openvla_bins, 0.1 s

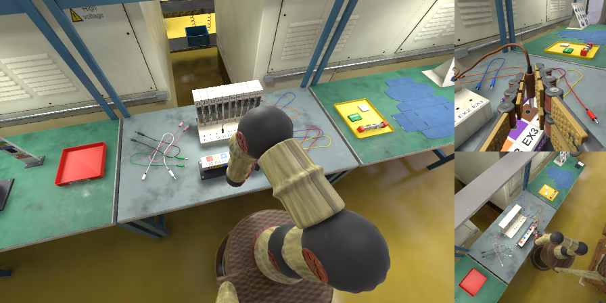R 221 -49 900, 67 -55 49, 73 58 -36, 12. Base. Camera 927, 0 -52 -86

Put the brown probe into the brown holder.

128 128 128 128 128 128 14 128 128 128
